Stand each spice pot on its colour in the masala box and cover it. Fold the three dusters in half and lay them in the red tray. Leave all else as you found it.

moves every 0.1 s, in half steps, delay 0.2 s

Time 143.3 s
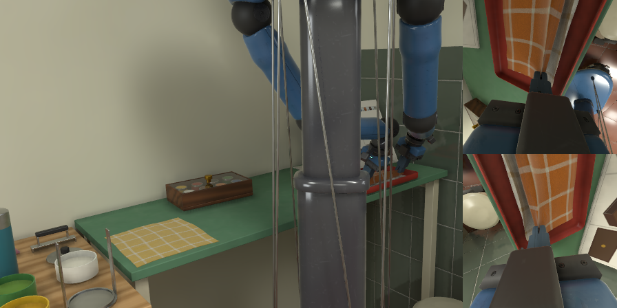C513 R659632687476590536449457575003e639564595 L616632658476590536551543425002e560561603

R505504493 L505504493
hold
R501500497
hold
hold
R500500500501500502514 L499500498500500500514
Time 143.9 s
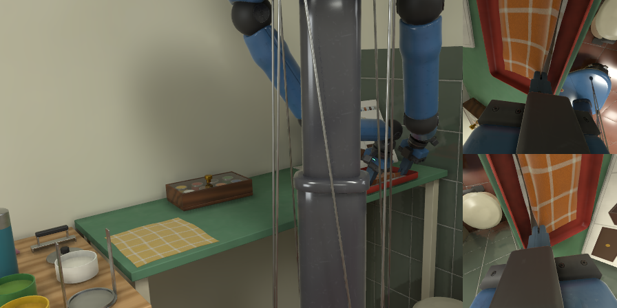C513 R660633685476590536449457575003e639564593 L617633656476590536551543425002e561560602

hold
L500498500
hold
hold
hold
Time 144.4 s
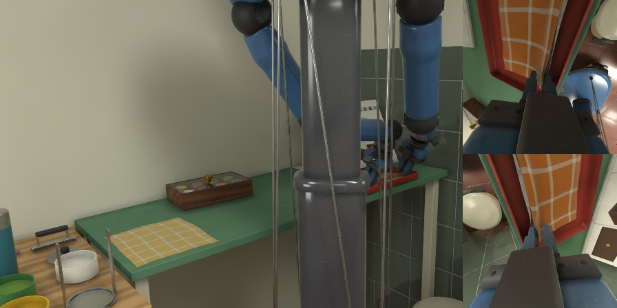C513 R660633685475590536450456575017e640564594 L617633656476590536551543425016e561560602

R503484494 L503486494
R507466487500500500529 L507468487500500500529
R508450477 L507450480
R504440470499502498500 L503440476498502501500
R481454465495510498500 L474454482495510498500
R456474465489518497500 L443474492492518498500
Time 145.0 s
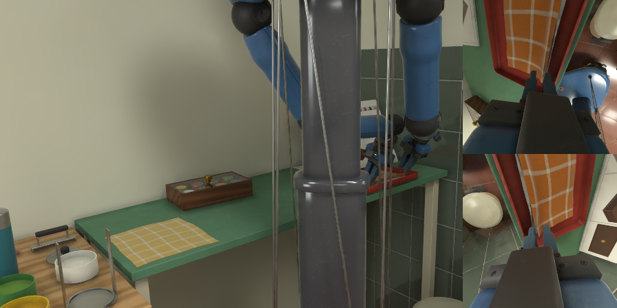C513 R661625682476590536450456575030e638567588 L619625653477590536550543425029e559562600

R439486467488522495500 L425486500489520497500
R435490469488522495500 L421492502489520497500
R434494468489520497500 L421494502489520497500
R439494467489520497500 L426494502489522497500
R441492466489520497500 L428492501489522497500
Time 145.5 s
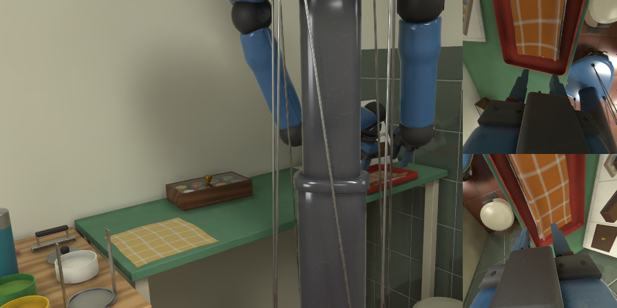C513 R648619672485594531462466586046e629571578 L602619652485594531538534414045e539571595

R439492467489520497500 L425492500489520497500
R436494467488520495500 L423494501490520499500
R436494467488520495500 L424494503490520499500
R436494467489522497500 L426494502490520499500
R434494468490522499500 L428494503492520498500
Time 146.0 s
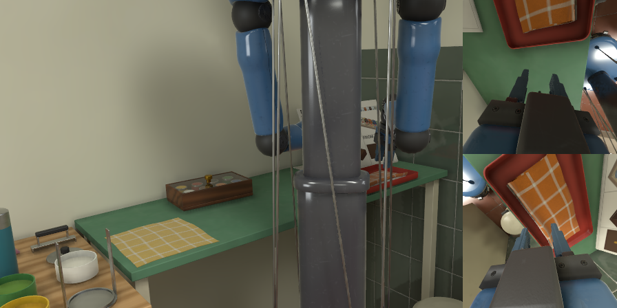C513 R631617663495597523479476595046e623573571 L582617652494597523520524405045e524574588

R433494466491520500500 L433494503493520499500
R433494466494520501500 L435494502494520501500
R431496465494520501500 L433494502492520502500
R429496466492522502500 L433496503492520502500
R429494466492522502500 L434496504494522501500
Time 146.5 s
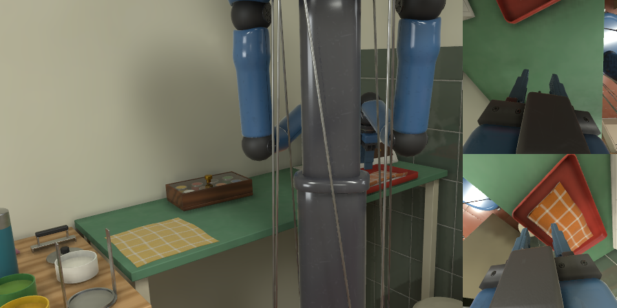C513 R612615654500599516499484599046e620574566 L562615653499599516501516401045e516575581

R430496468492520502500 L433496503494522501500
R431496465492520502500 L433494503494520501500
R432496467494520501500 L433496503492520502500
R438496470494520501500 L440496503494520501500
R447496474494516501500 L449496503495516503500
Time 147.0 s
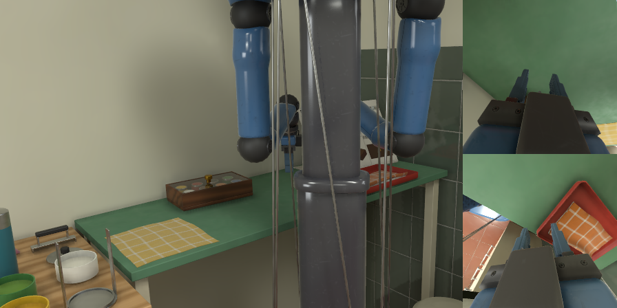C513 R593614644502600509519491598046e617574566 L544614654501600509482509402045e514574576

R457498480495512503500 L462498501496512502500
R472500486496508502500 L473498501498508501500
R487498493498504501500 L487498501498504501500
R496498497
hold
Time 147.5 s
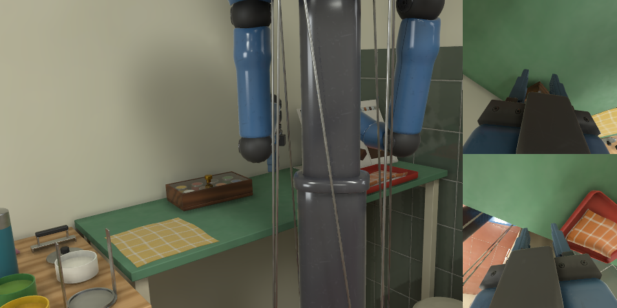C513 R581613639502600505531495595046e615574567 L532613654502600505470505405045e515574576

hold
hold
B498501505
B496503515
B493504526
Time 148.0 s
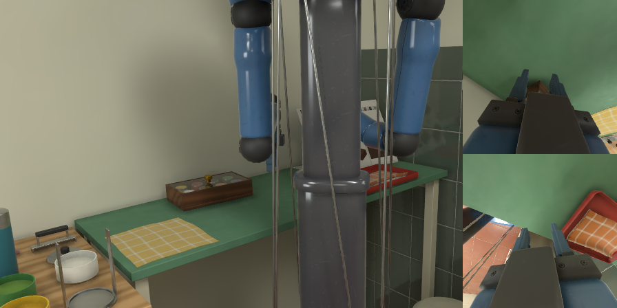C513 R581613638502600505530495595046e615574567 L532613654501600504470505405045e515574575

B490506536
B487507545
B485509553
B483510560
B481511566
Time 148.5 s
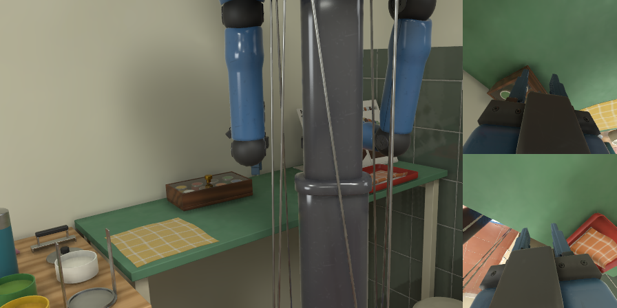C513 R563613635501600505516495599046e607574569 L512613643501600505484505401045e507574563

B479511572
B478511576
B478511578
B478511578
B478512577
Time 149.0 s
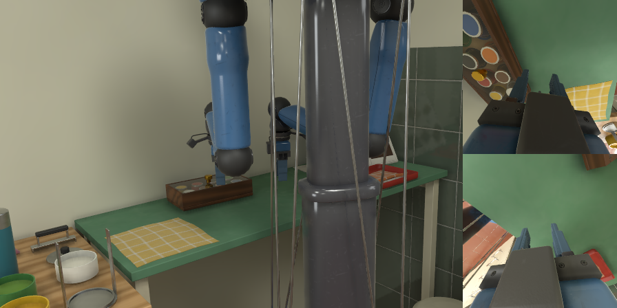C513 R531613621500600505488495599046e592574570 L480613615499600505512505401045e497574536

B479512575
B480511572
B481510566
B483509560
B485508553
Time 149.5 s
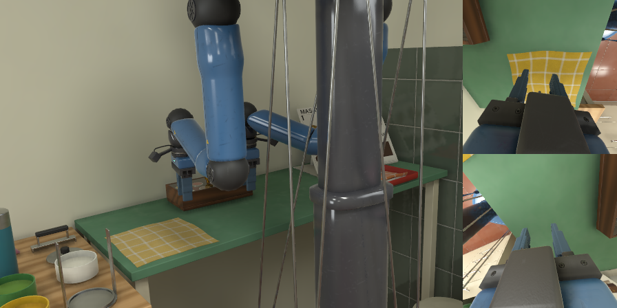C513 R504613598499600505461495592046e577574567 L457613578498600504539505408045e496574508

B488507545
B490506535
B493504525
B496502515
hold
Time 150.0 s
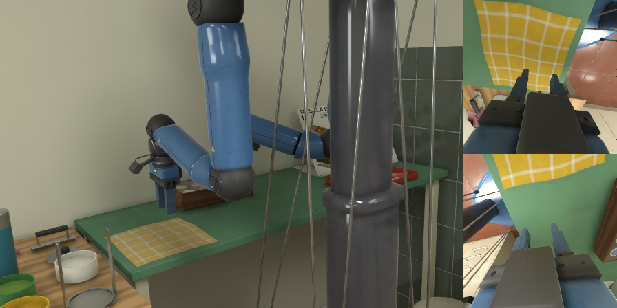C513 R492613583498600505447495585046e570574563 L449613556498600504553505415045e498574492

hold
R488508502 L488508502 B500500500
R474518500498500499500 L475518499498500499500
R460528497 L460528497
R450534495498500499500 L448536496498500499500
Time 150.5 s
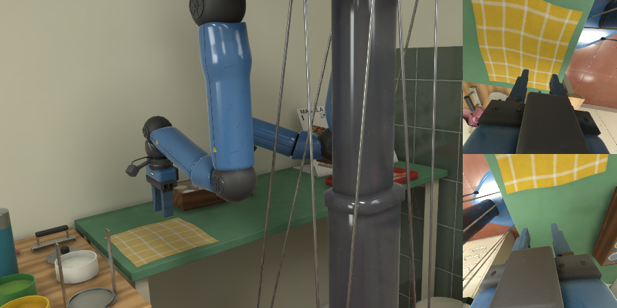C513 R489615582498600504446496584046e567573564 L447615555498600503554504416045e498575493

R443538497498500499500 L443540497498500499500
R444538499498500499500 L445540497496500499500
R446538500496498499500 L447538498
R447538498 L447536498498498499500
R451534498497500501500 L452534496498498499500
